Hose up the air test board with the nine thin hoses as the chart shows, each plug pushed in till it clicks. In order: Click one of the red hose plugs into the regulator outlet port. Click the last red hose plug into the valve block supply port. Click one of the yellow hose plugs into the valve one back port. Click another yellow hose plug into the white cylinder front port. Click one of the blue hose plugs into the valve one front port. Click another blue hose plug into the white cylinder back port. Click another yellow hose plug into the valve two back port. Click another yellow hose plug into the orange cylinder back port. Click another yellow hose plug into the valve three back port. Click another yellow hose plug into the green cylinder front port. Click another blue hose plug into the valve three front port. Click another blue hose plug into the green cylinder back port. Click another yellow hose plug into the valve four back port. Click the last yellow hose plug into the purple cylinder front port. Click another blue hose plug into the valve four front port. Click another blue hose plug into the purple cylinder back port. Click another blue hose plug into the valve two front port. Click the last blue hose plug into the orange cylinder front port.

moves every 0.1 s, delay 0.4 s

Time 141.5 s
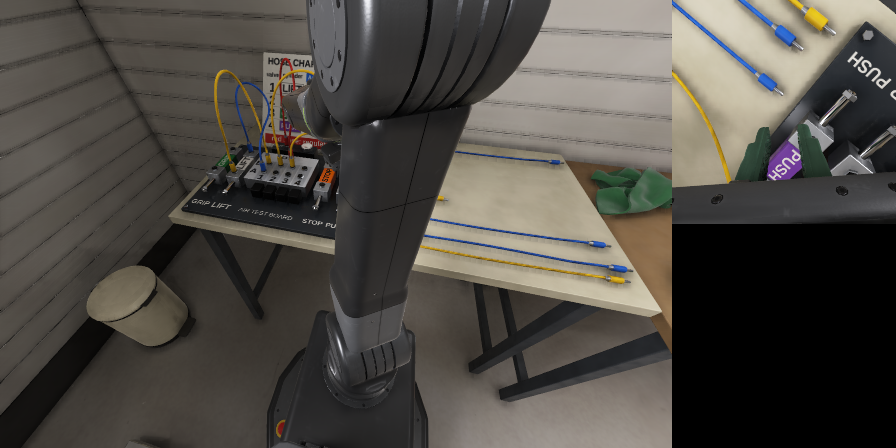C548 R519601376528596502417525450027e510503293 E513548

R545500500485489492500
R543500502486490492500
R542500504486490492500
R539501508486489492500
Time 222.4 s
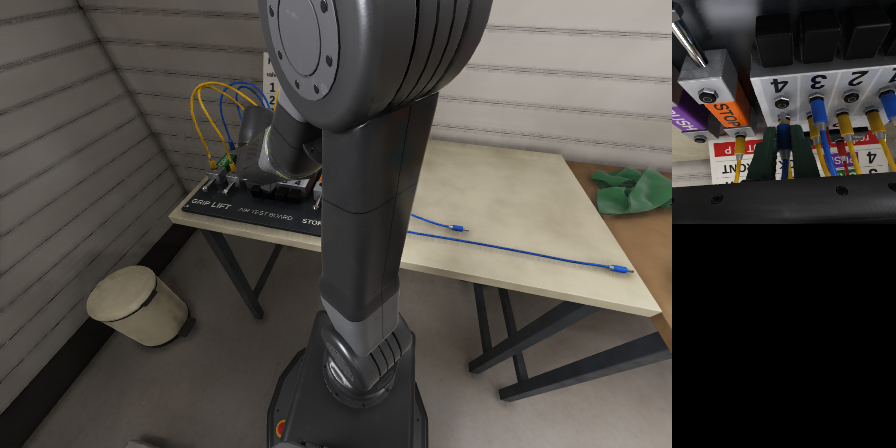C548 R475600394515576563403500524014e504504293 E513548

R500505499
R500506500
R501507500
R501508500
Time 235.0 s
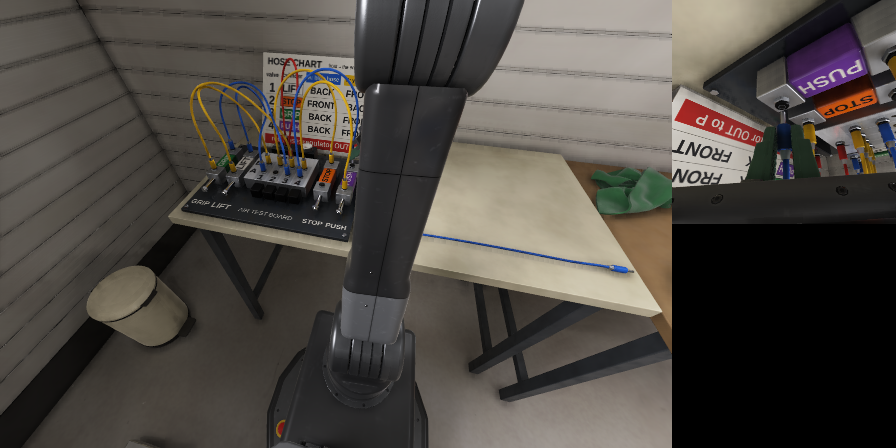C548 R513600407453577544431499428014e516505305 E513548

R500505499
R500505500
R500505500
R500505499
R500507500
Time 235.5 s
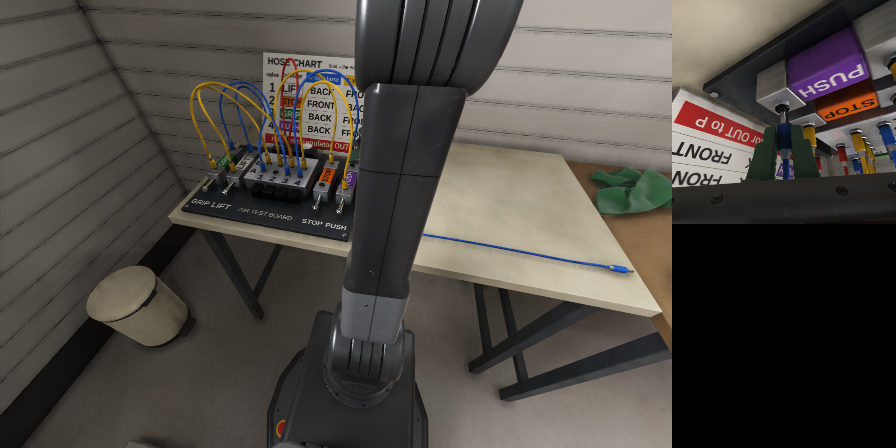C548 R513601407453576545431500428014e516505305 E513548

R500508500499500499500
R499507500
R499508500
R499510500
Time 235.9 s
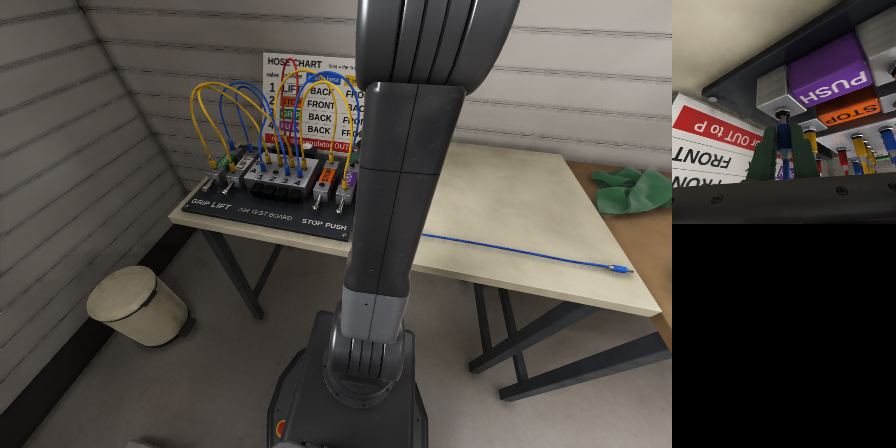C548 R513603407453576545431500428014e516506306 E513548

R499512500
R499513500
R500512500
R500515500
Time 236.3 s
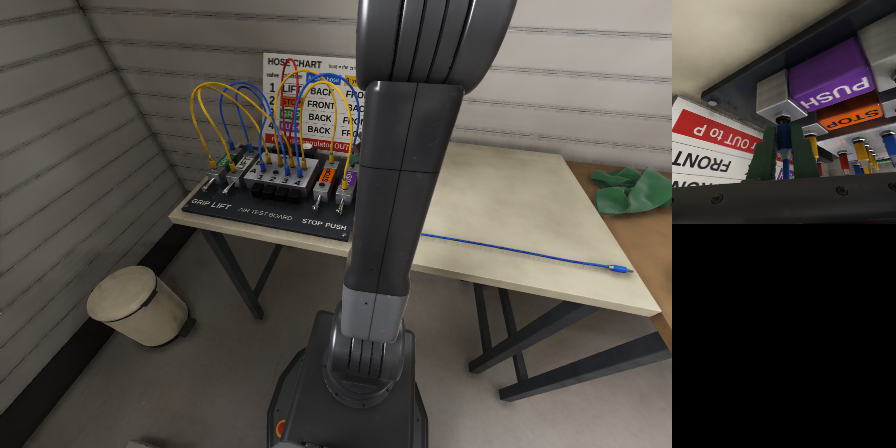C548 R513605407453576545431501428014e516506308 E513548

R500500500499500499500
hold
R499500500
hold
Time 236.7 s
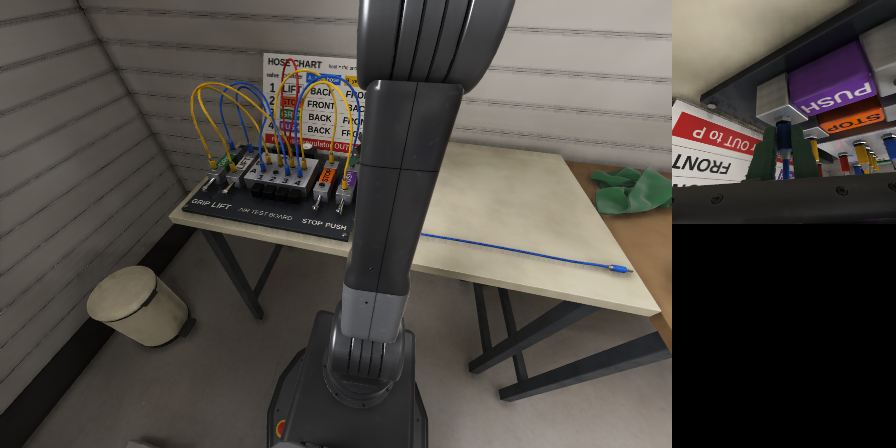C548 R513606408453575546431501428014e517506309 E513548

hold
hold
R500501499499500499512
hold
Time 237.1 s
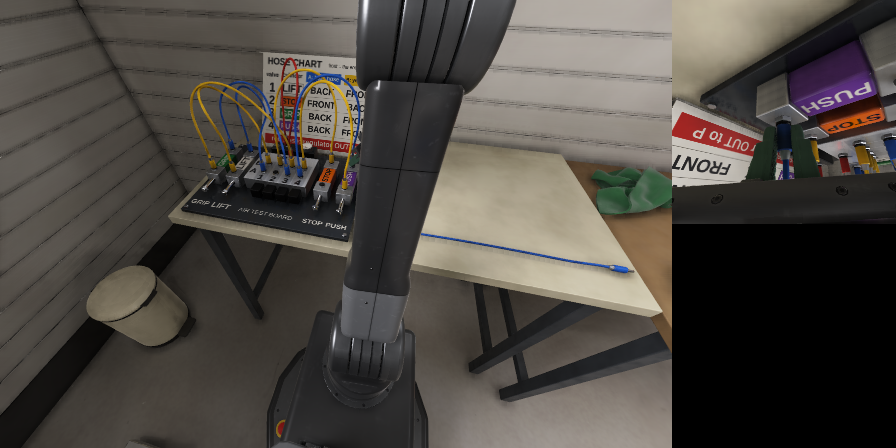C548 R513606407454576545431500428014e516506308 E513548

hold
R501500498
R504498496
R507495492499500500500
R514490486497502500500
R518488482495505501500
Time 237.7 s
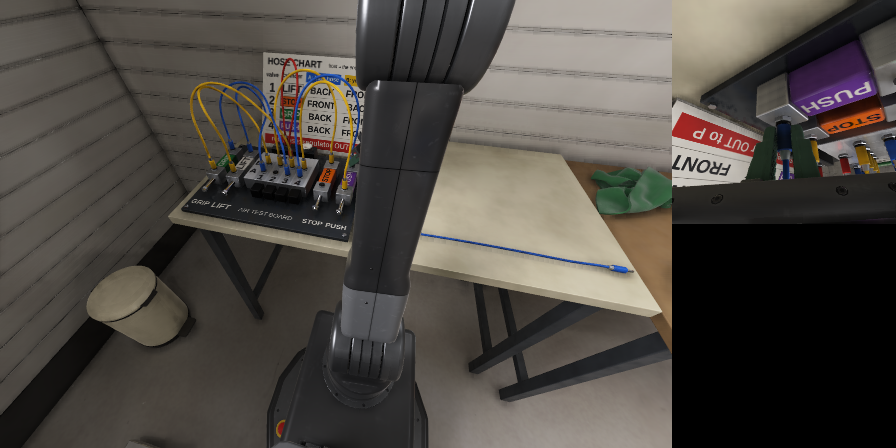C548 R513606407454577545431500428014e516506308 E513548

R516493483492508503500
R514496484489510505500
R512498485487512506500
R511499486487513506500
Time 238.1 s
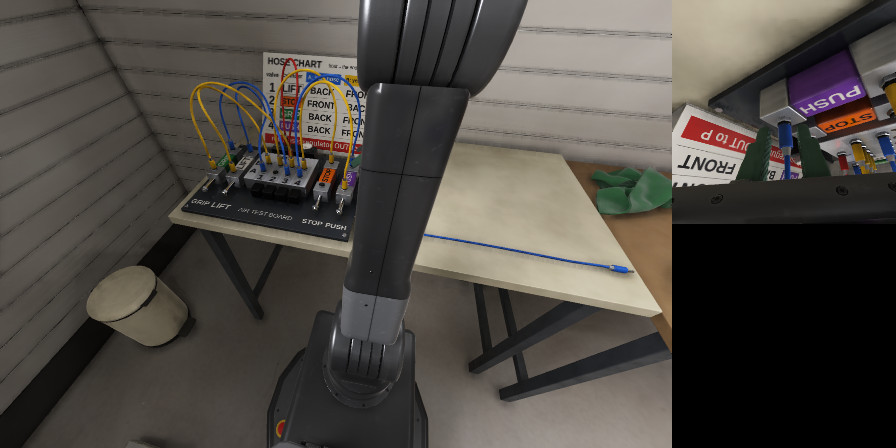C548 R518602402455578543428497431026e517505303 E513548

R510499487488513506500
R510499487488512506500
R509499486488512506500
R508500487488513506500
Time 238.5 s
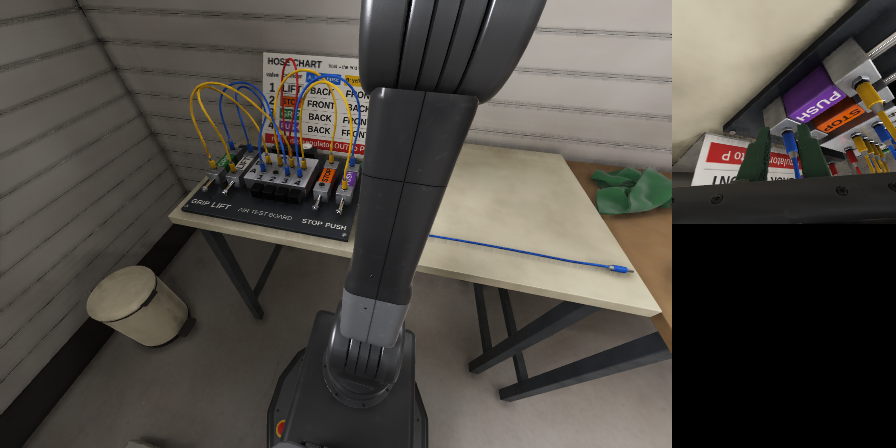C548 R523601396455581538419481444026e517505301 E513548

R507500487488513506500
R507500487488513506500
R507499487488513505500
R507499488488513505500
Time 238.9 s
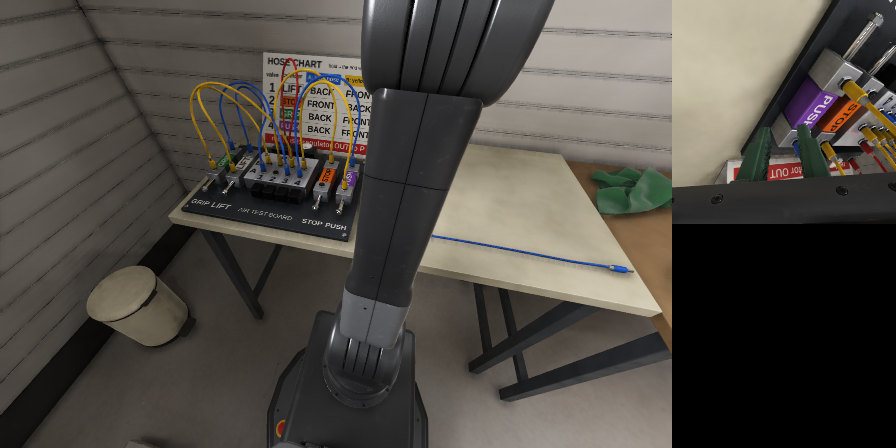C548 R528601389454583531413463469026e518504300 E513548

R506499488488513505500
R506500488487512506500
R505500488488512505500
R505500489488513505500
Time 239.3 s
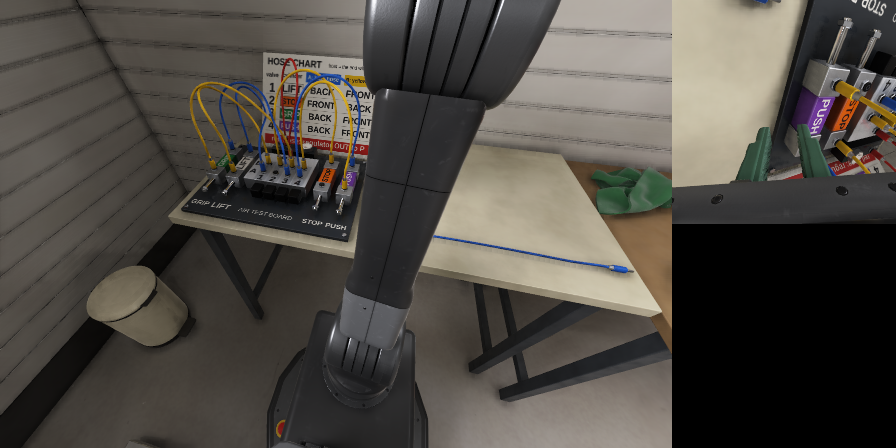C548 R530601385452584526412453492026e518504299 E513548

R505499488488513505500
R505500489487513505500
R504500488487513505500
R504499488488513505500
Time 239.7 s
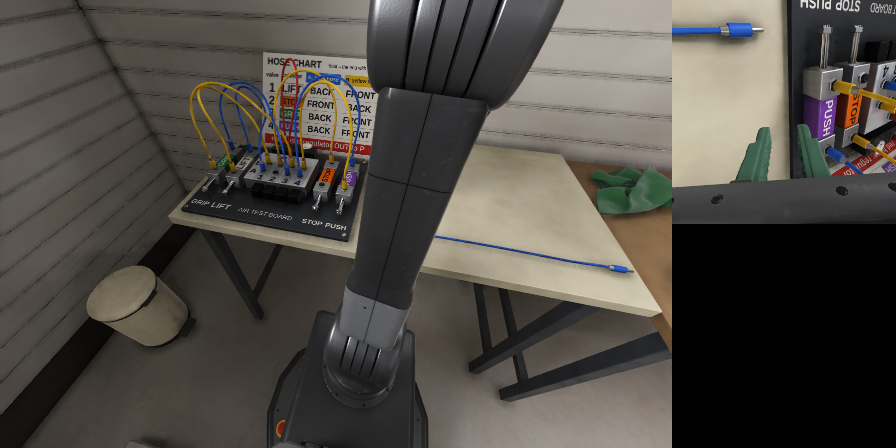C548 R533601379449584519419446522026e519504299 E513548

R504499488488513504500
R505500489488513504500
R504500489488513505500
R504500489488514505500
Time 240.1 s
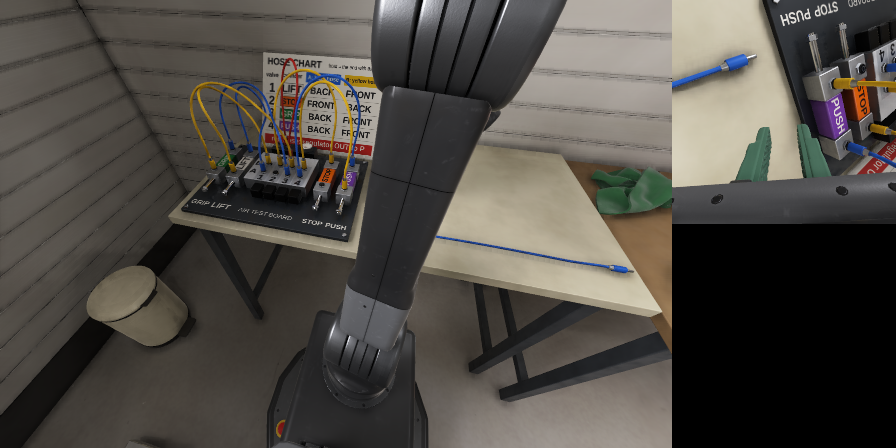C548 R535601374446583514429446545026e520505300 E513548

R504500488488514505500
R504500488488513505500
R504501489488513505500
R504501489489513505500
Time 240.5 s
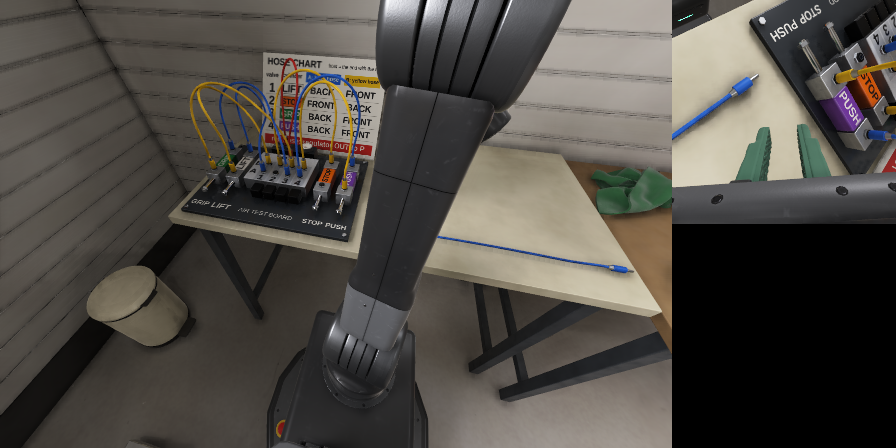C548 R537601369442581510447453570026e521505300 E513548

R503501488489513505500
R503502487489514505500
R503503487489514506500
R502504488489514506500
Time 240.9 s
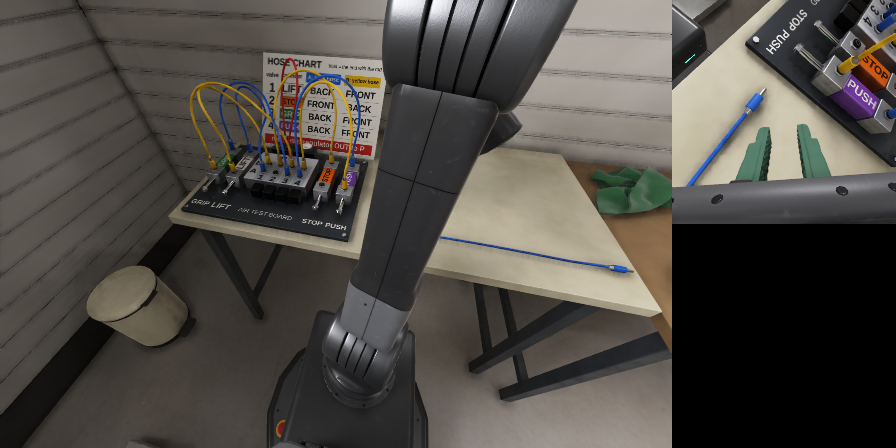C548 R539601364438578508466464587026e523505300 E513548

R501505489489514506500
R499506489490514506500
R498508490490514507500
R496510493491514507500
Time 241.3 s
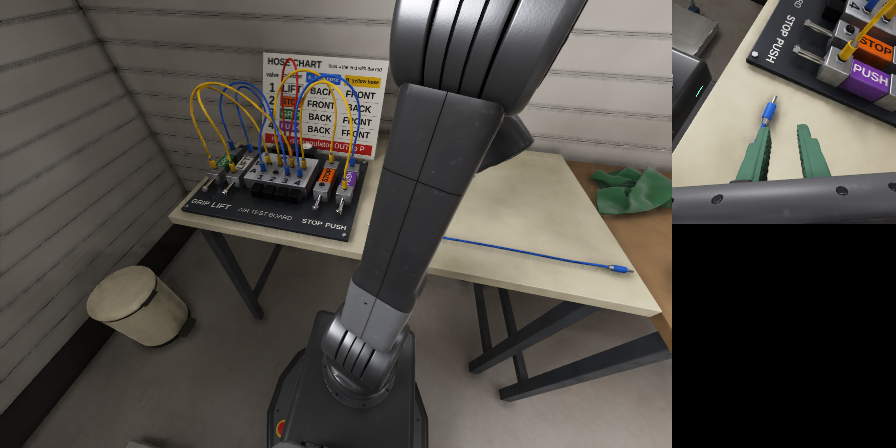C548 R541603359433574509489478597026e525505300 E513548

R494512496492512506500
R492512499494510506500
R493510501497507504500
R494507501
